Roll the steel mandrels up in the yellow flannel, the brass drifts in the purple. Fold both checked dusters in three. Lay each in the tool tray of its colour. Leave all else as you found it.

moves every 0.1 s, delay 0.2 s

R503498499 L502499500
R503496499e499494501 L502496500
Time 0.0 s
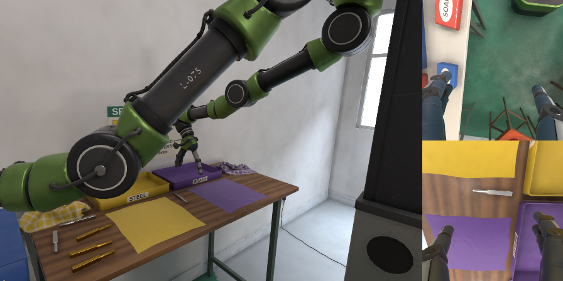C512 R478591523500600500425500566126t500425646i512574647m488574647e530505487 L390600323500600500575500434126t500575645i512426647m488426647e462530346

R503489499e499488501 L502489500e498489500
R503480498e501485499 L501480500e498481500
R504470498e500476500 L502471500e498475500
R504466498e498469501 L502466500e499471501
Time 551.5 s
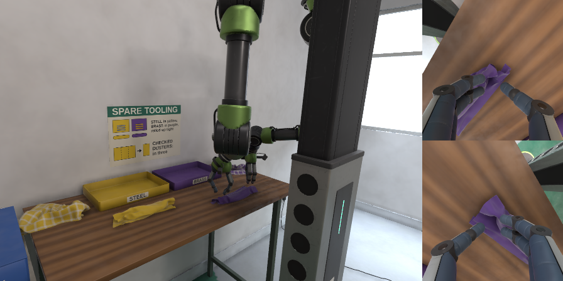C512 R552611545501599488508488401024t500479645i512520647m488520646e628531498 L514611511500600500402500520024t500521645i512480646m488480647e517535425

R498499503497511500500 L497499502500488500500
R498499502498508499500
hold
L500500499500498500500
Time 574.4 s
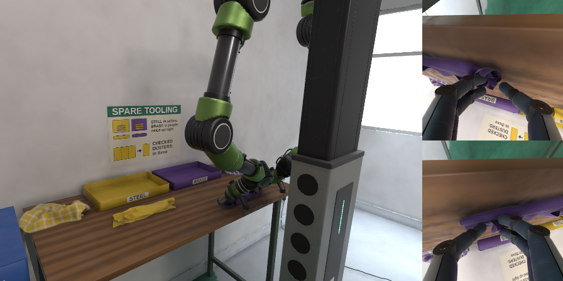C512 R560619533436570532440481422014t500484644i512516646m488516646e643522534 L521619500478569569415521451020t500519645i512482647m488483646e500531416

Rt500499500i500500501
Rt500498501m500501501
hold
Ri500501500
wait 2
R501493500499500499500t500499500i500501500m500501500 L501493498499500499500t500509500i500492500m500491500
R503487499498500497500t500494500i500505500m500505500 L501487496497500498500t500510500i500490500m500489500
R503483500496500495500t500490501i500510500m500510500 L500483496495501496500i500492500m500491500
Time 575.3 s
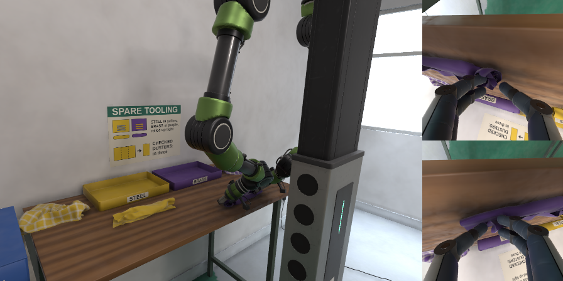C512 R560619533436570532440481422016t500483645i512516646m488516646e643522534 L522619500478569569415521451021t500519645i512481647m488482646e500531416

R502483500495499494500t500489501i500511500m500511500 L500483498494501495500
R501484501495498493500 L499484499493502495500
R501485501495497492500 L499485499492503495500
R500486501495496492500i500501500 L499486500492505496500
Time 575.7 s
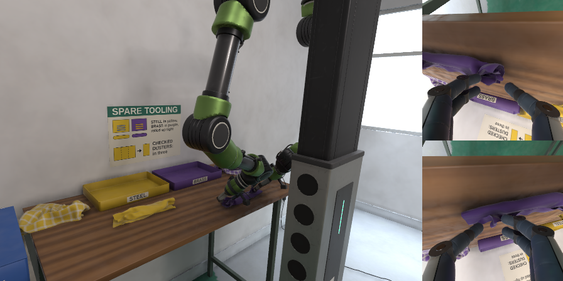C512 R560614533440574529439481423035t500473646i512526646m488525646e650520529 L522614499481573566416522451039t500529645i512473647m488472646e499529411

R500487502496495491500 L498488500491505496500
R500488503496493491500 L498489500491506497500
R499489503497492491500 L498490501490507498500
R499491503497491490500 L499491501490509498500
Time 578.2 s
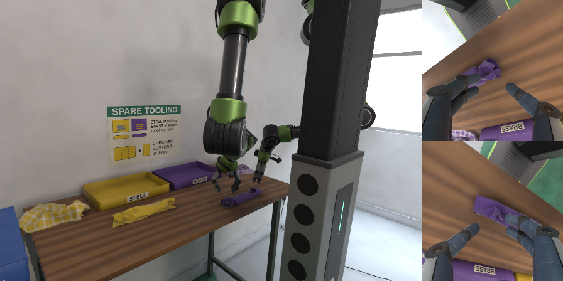C512 R559605535479598498482494402045t500468646i512530646m488531647e647523499 L520605500504598520400506493048t500533645i512469647m488468646e511531410

R498500500499486493500 L500500502493514499500
R498501500499486493500 L500501502493514499500
R497502500499485493500 L500502502493514499500
R498502500499485494500 L500502502494514499500
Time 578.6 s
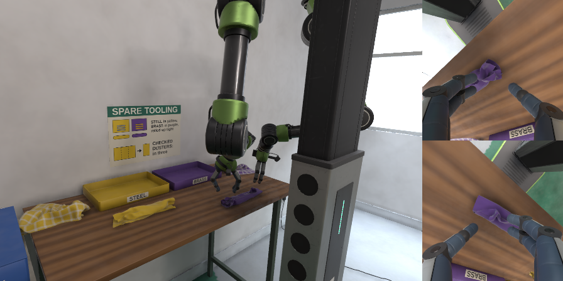C512 R559605535488599494497493400047t500467646i512532646m488532647e645524498 L520605501508599512401507508051t500535645i512467647m488466646e512531411

R498502500499485494500 L501502503494515500500
R498502500499486495500 L501502502495515500500
R498503500500486495500 L501503502496515500500
R498504499500486496500 L501504501496515500500
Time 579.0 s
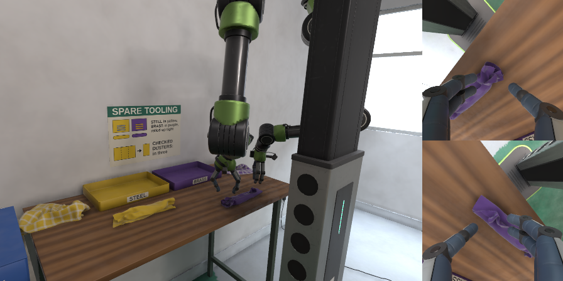C512 R558606536495599491511492401047t500467646i512532646m488532647e642525498 L520606501509599505403508521051t500535645i512467647m488466646e514532413

R499504499500485497500 L501504502497515500500
R499504499500485497500 L502504502497515500500
R499504499500485498500 L502504502498515501500
R498504499501485498500 L502504502498514501500
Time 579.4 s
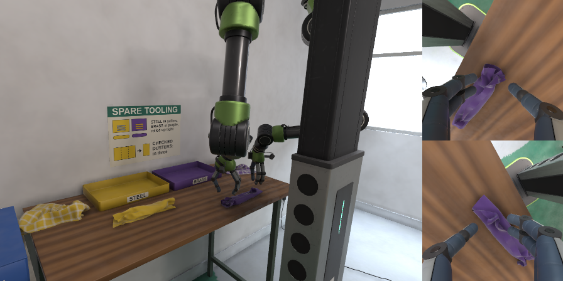C512 R558607535500600491526491404047t500467646i512532646m488532647e641526497 L521607502510600499407509537051t500535645i512467647m488466646e514532413

R498504499501485499500 L502504502499514501500
R498505498501486500500 L502505502499514501500
R499506498501486500500 L502506501500515501500
R499508498501486500500 L502508501501515501500
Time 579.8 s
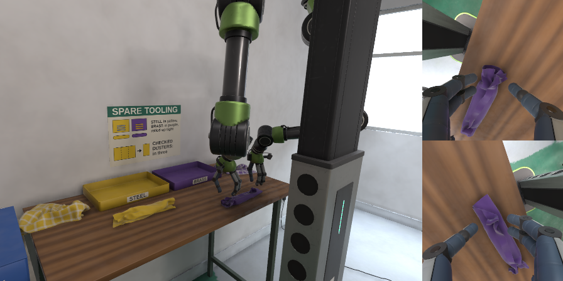C512 R558609535504600492541491409047t500467646i512532646m488532647e641526497 L521609503508600496414509551051t500535645i512467647m488466646e514532414

R499509498501485501500 L502509501501515501500
R499511498502485501500 L502511501501515501500
R499511499502486502500 L502511501501514502500
R499510498502488502500 L502510500502512502500
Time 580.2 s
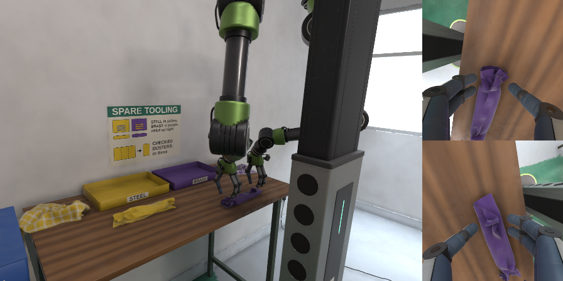C512 R557611535505600494555492417047t500467646i512532646m488532647e641526497 L522611503506600495424508564051t500535645i512467647m488466646e514532413

R499508499501490502500 L501508500502509501500
R500506499501493501500 L501506500502507500500
hold
R500502499500498500500
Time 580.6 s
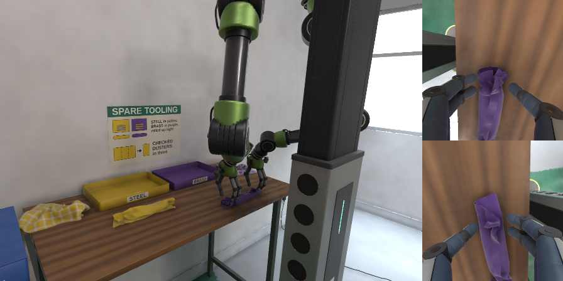C512 R557615535504600496566495425047t500467646i512532646m488532647e641525496 L522614503504600496433506574051t500535645i512467647m488466646e513532413

hold
hold
hold
R500501501501500501500t500498500i500502500m500502500 L501502500500500501500t500502500i500497500m500498500
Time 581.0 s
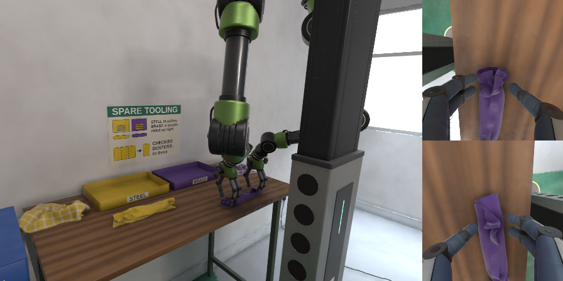C512 R557615534504600496567494426047t500467646i512532646m488532647e641525496 L522615503504600496433505574051t500535645i512467647m488466646e513532412

R501502502 L501503500501500502500
R502505503502500502500 L502506500502500502500
R502508503503500502500 L503507500503500503500
R501510503503500503500 L503509500
R501510503 L503510500502500502500
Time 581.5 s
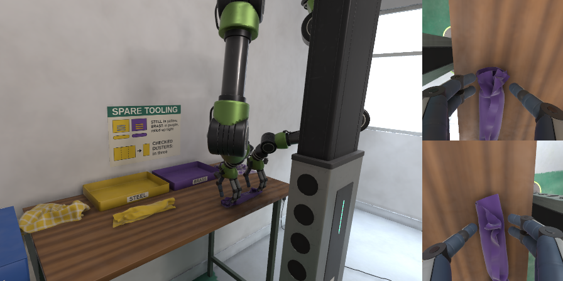C512 R557616535502600497567496426051t500465646i512533646m488533646e641525495 L523616503502600498433503574055t500536645i512464647m488465646e513532413

R500510502 L502511500
R500510501 L501510500
R500510500 L500510500
R500509500 L500508500
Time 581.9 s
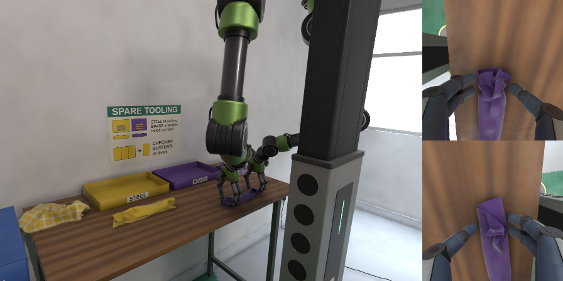C512 R557620536500600500567499425051t500465646i512533646m488533646e641525495 L523620503500600500433500574055t500537645i512464647m488465646e512532414

R500507500 L500507500
R500504500
L500502500
hold
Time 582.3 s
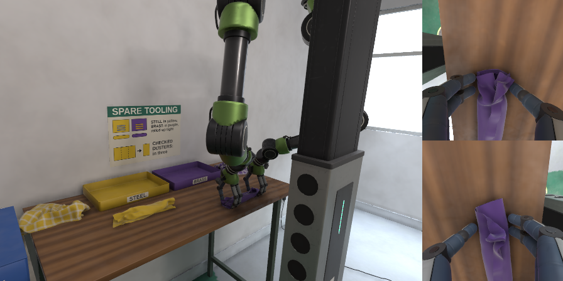C512 R557622536500600500567499425051t500465646i512533646m488533646e640526496 L523622504500600500433500574055t500537645i512464647m488465646e513532415

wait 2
Rt500505500i500495500m500495500 Lt500495500i500505500m500505500
R500500499 L500500500
Rt500505500i500495500m500495500 Lt500495500i500505500m500505500
Rt500506500i500495500m500495500 Lt500495500i500505500m500505500
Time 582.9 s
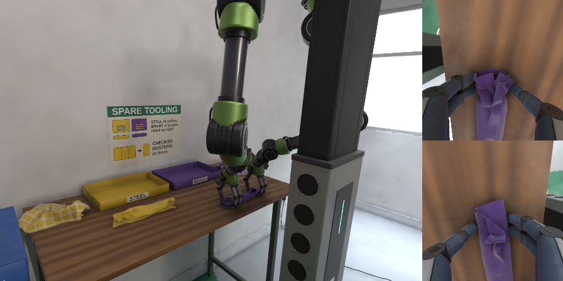C512 R557622536500600500567500425047t500468646i512531646m488532647e640526496 L523622504500600500433500574051t500534645i512466647m488467646e513532415

Rt500506500i500495500m500495500 Lt500495500i500505500m500505500
Rt500506500i500495500m500495500 Lt500495500i500506500m500505500
Rt500506500i500495500m500495500 Lt500495500i500506500m500505500
Rt500506500i500495500m500495500 Lt500495500i500506500m500505500
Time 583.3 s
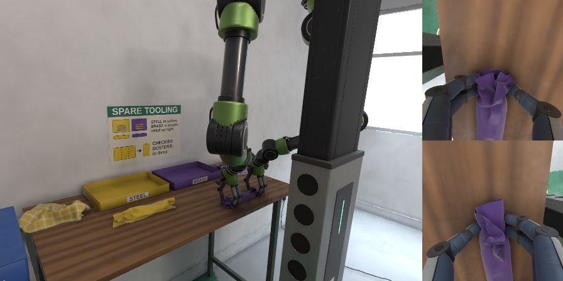C512 R557622536500600500567500425034t500474646i512526646m488526647e640526496 L523622504500600500433500574039t500528645i512471647m488472646e513532415

Rt500506500i500495500m500495500 Lt500495500i500506500m500505500
Rt500506500i500495500m500495500 Lt500495500i500506500m500505500
Rt500506500i500495500m500495500 Lt500495500i500506500m500505500
Rt500506500i500495500m500495500 Lt500495500i500506500m500505500
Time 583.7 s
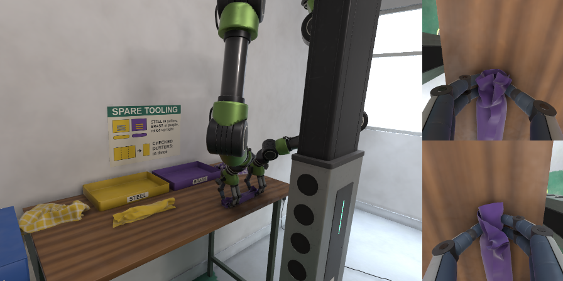C512 R557622536500600500567500425022t500481646i512520646m488521647e640526496 L523622504500600500433500574027t500522645i512478647m488478646e513532415

Rt500506500i500495500m500495500 Lt500495500i500506500m500505500
Rt500506500i500495500m500495500 Lt500495500i500506500m500505500
Rt500506500i500495500m500494500 Lt500495500i500506500m500505500
Rt500507499i500495500m500494499 Lt500495500i500506500m500505500
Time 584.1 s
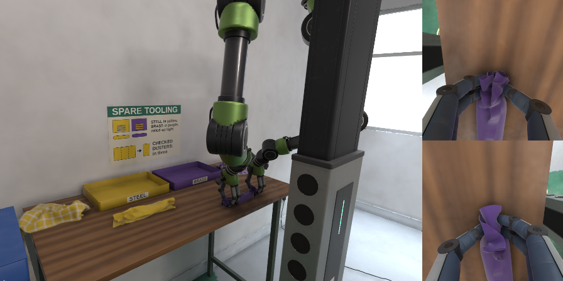C512 R557622536500600500567500425009t500488646i512514647m488516647e640526496 L523622504500600500433500574014t500516646i512485647m488484647e513532415

Rt500507499i500495500m500493499 Lt500495500i500506500m500505500
R500501500t500507499i500494500m500493499 Lt500494500i500506500m500505500
Rt500502499i500494499 Lt500494499i500507499m500506499
Ri500493499m500498499 Lt500493499i500507499m500506499
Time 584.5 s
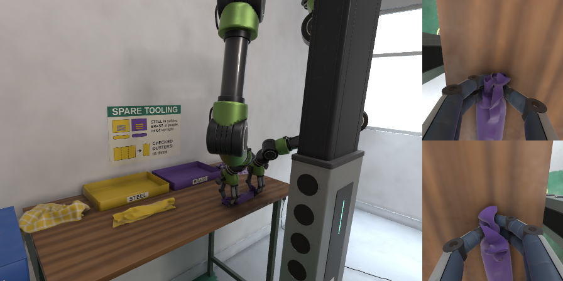C512 R557622536500600500567500426002t500492647i512510647m488513648e640526496 L523622504500600500433500574005t500512646i512490648m488489647e513532415

Ri500492499 Lt500493499i500507499m500506499
Lt500498499i500507499m500506499
Rt500506497i500495497m500495498 Lm500507499
Rt500516492i500488494m500487495 Lm500507499
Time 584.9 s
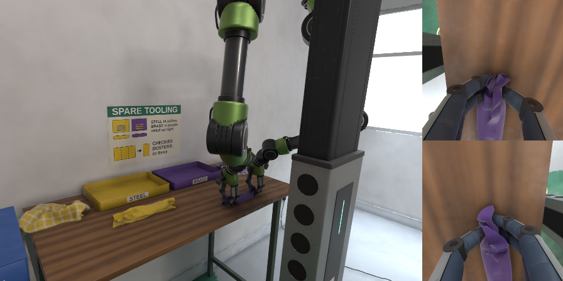C512 R557622536500600500567500425001t500491646i512507648m488512647e640526496 L523622504500600500433500574000t500509647i512494648m488491647e513532415

Rt500524486i500482490m500481491 Lm500507499
Rt500526485i500479489m500480491 Lt500492497i500507497m500506497
Lt500482492i500514493m500513493
Lt500474486i500521489m500519489
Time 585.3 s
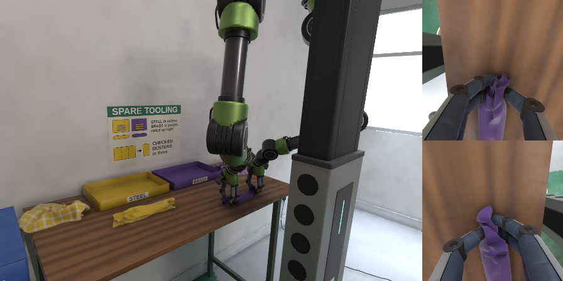C512 R557622536500600500567499425000t500493645i512506647m488508646e640526496 L524622504500600500433500574000t500512647i512496648m488494648e513532415

Lt500473484i500522488m500521489
Lm500520489
hold
L499501500
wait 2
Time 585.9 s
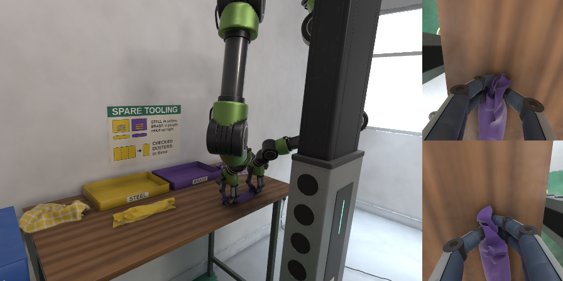C512 R557622536500600500567499426000t500493645i512506647m488508646e640526496 L523622504500600500433500574000t500509645i512497647m488495647e513532415

R500500499
hold
L499501501
hold
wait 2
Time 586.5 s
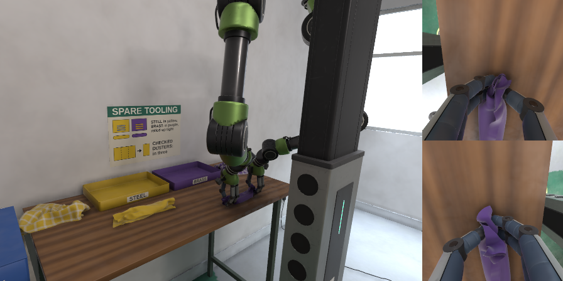C512 R557622536500600500567500426000t500493645i512506647m488508646e640526496 L523622504500600500433500574000t500509645i512497647m488495647e513533415

hold
R500501499
hold
hold
L500501501
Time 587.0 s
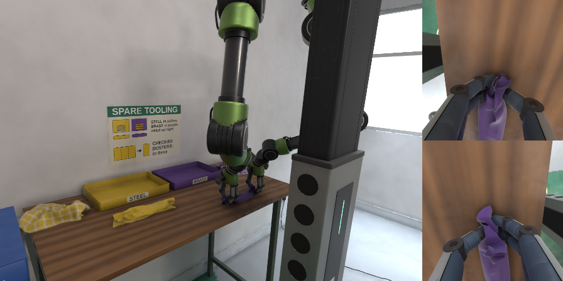C512 R557622536500600500567500426000t500493645i512506647m488508646e640526496 L523622504500600500433500574000t500509645i512497647m488495647e513533415

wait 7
R500499500 L499499500
R500497500 L499498500501500500500
R500495500501500501500 L499495501501500501500
R499492500 L499493501
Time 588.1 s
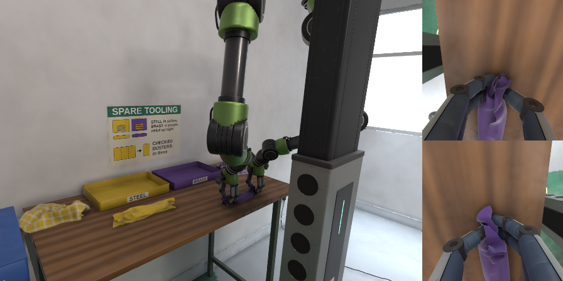C512 R557622536500600500567499426000t500493645i512506647m488508646e640526496 L523622504500600500433500574000t500509645i512497647m488495647e513533415

R499491500 L500491501501500501500
R499490500501500501500 L500490500
R500490500 L500490500501500501500
R500490500501500501500 L499490500
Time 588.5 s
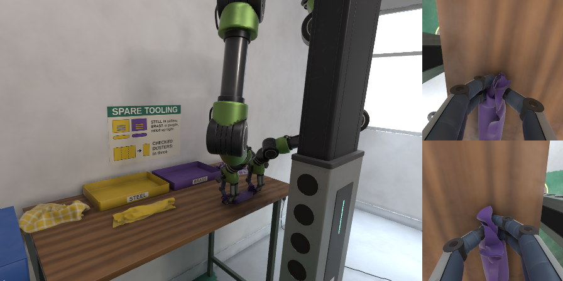C512 R557620536499600501567501426000t500493645i512506647m488508646e641525496 L523620505499600501433499574000t500509645i512497647m488495647e512532414

R500489500 L499490501501500501500
R500489500501500501500 L499490501
R500490500 L500490500
R500492500 L500491500501500501500
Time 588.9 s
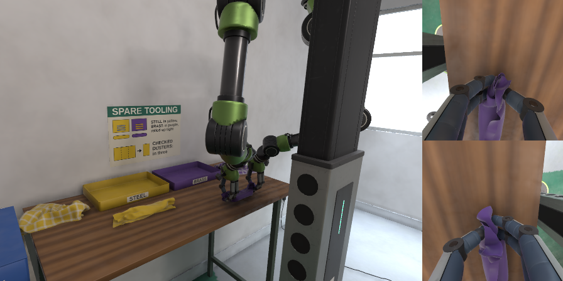C512 R557617536499600501567502426000t500493645i512506647m488508646e643525496 L523617505498600502433498574000t500509645i512497647m488495647e512532414

R500494500 L500493500
R500495499
L500497499
hold
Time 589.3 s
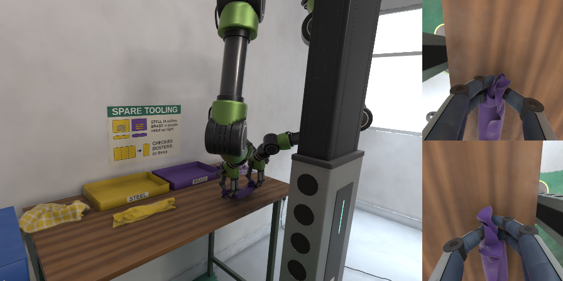C512 R557615536498600502567503426000t500493645i512506647m488508646e644524496 L523615506498600503433497574000t500509645i512497647m488495647e512532413

hold
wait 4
R495497505501500501500 L494497505
R489494512 L488494511
R479490520 L479490520501500500500
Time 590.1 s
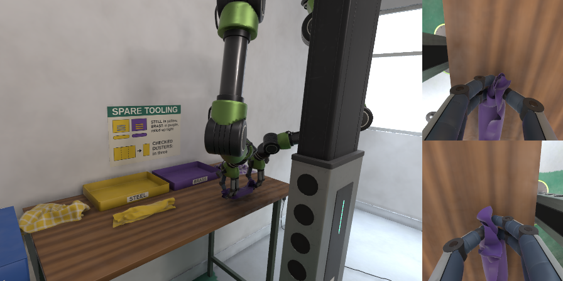C512 R556614536498600502567503426000t500493645i512506647m488508646e644524496 L523614506498600502433497574000t500509645i512497647m488495647e512532413

R472488527501500501500 L471488526501500501500
R466486531502501501500 L466485530502500501500
R464485532 L463485531502500502500
R463483532502500502500 L463484531502500502500
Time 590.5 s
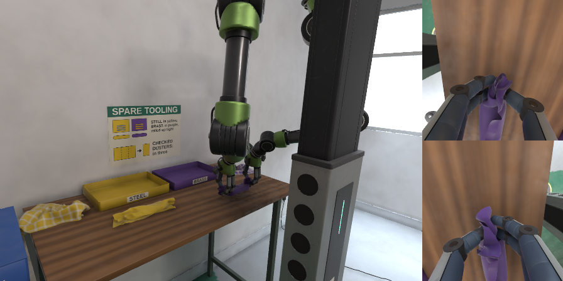C512 R550612542497600503567504426000t500493645i512506647m488508646e636527495 L517612512498600503433496574000t500509645i512497647m488495647e516533416

R463483531502500502500 L463484531502500502500
R464483531502500502500 L463483531503500503500
R464484531503500502500 L462484530
R464485531503500502500 L463485530503500503500
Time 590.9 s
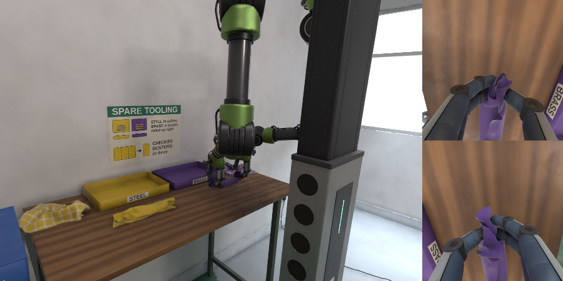C512 R537606554495600505566507426000t500493645i512506647m488508646e625532498 L503606524496600505434493574000t500509645i512497647m488495647e519534423

R463486531503500503500 L462486530503500503500t500475486
R462487531503500503500 L462487530503500503500
R462487531503500503500 L461487530503500503500
R462488530503500503500 L462488530503500503500
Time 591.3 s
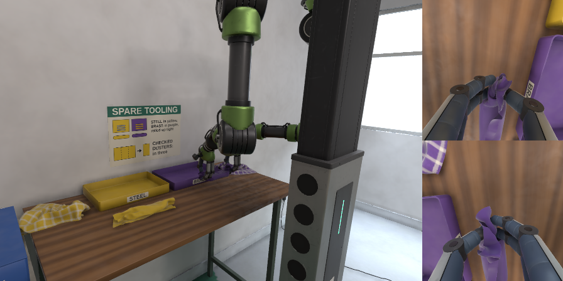C512 R527603563494600507566510426000t500493645i512506647m488508646e614534503 L493603533493599508434490574000t500509645i512497647m488495647e520535432

R462489530503500503500 L461489530504500503500
R462491531503500503500 L462491530504500503500
R462493531504500503500 L461493530504499503500
R462495532504500504500 L462495531503499504500
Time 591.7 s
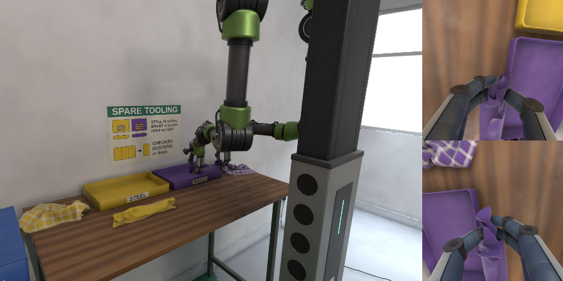C512 R515600573491599510566514426000t500493645i512506647m488508646e603535510 L481599543491599511434486574000t500509645i512497647m488495647e518535442

R463496532504500504500 L462496531503500504500
R463497532503500504500 L462497532503500504500
R463497532503500503500 L462497532504500503500
R463497533503500503500 L463497532504500503500
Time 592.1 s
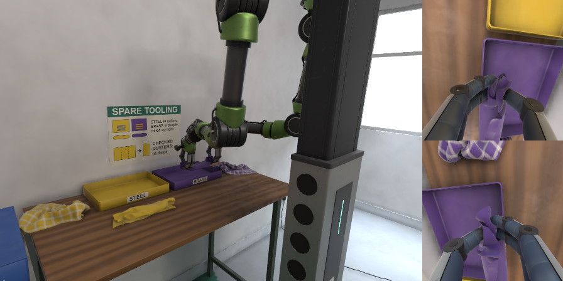C512 R502598584487598514566519427000t500493645i512506647m488508646e591535517 L469598554487598514435481573000t500509645i512497647m488495647e514534453

R463498533504500503500 L463498532
R464499534 L463499533503500503500
R465500533503500503500 L464499533503500503500
R468500532 L468499531
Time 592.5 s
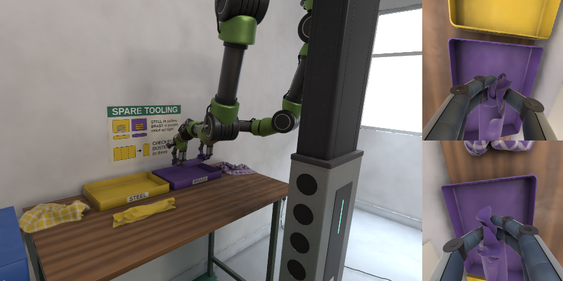C512 R490598595485597517565523428000t500493645i512506647m488508646e579531526 L457598565485597517435477573000t500509645i512497647m488495647e508530465

R473500528502500502500 L473500527502500502500
R480499522502501502500 L479500521
R486499515 L486500515502500501500
R493499508 L492498508
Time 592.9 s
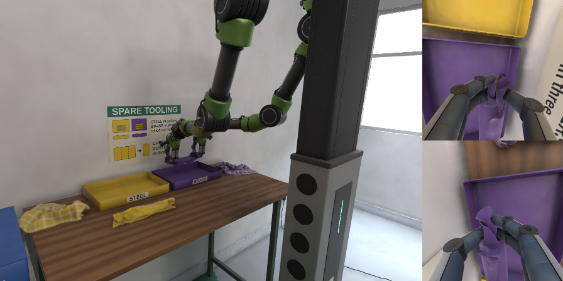C512 R480599605483597519565526428000t500493645i512506647m488508646e569526534 L446599575483597519436474572000t500509645i512497647m488495647e501525476

L497498503
hold
hold
hold
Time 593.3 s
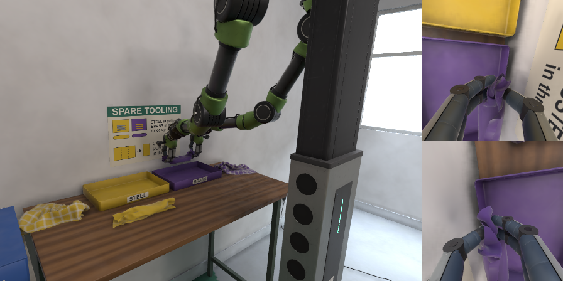C512 R477599609482596520564527428000t500493645i512506647m488508646e566525536 L443599578482596521436473572000t500509645i512497647m488495647e500523479

hold
R501499500 L501499499
R501503500e498503502 L501503499e499503502
R501511499e498511502 L501511499e499511502
R501521499e498519502 L501520498e498519503
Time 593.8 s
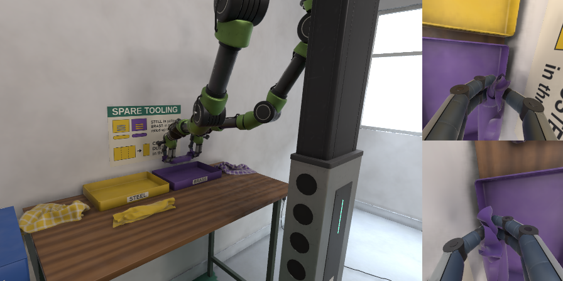C512 R477599609482596520564527428000t500493645i512506647m488508646e566525536 L443599578482596521436473572000t500509645i512497647m488495647e500523479

R501529499e497524503 L501529499e498523504
R501531499e497526503 L501531499e498525504
R501530499e497526502 L500531499e498526504
R501527499e498527502 L500528499e498526503
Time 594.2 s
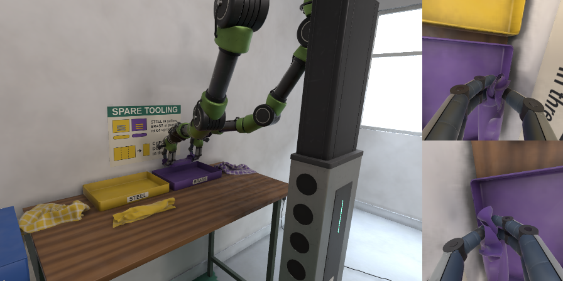C512 R477608609482596520564527428000t500493645i512506647m488508646e566532536 L443608578482596521436473572000t500509645i512497647m488495647e499530480

R501524499e499527501 L500524498e499527501
R501518499e500527500 L501517498e500527499
hold
hold
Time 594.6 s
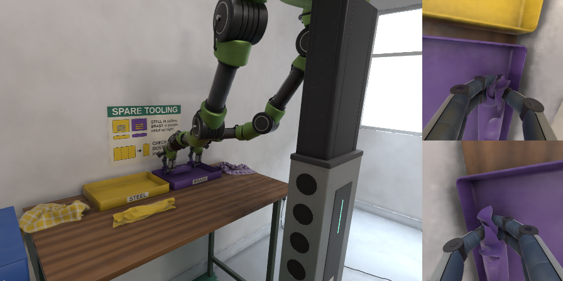C512 R477616609482596520564527428000t500493645i512506647m488508646e566541536 L443616578482596521436473572000t500509645i512497647m488495647e500539480

hold
hold
hold
hold
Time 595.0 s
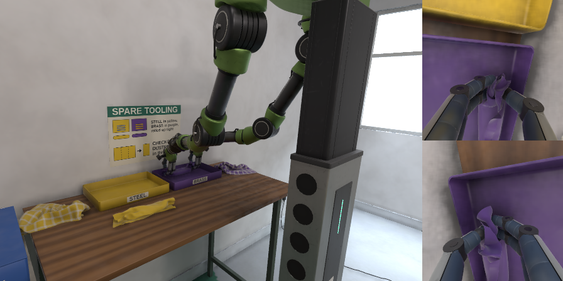C512 R477618609482596520564527428000t500493645i512506647m488508646e566543536 L443617578482596521436473572000t500509645i512497647m488495647e500542479

R501500500 L500500499
R501501500 L500502499
R501504500 L500504499
R501506499 L500506499
R501507499 L501506499
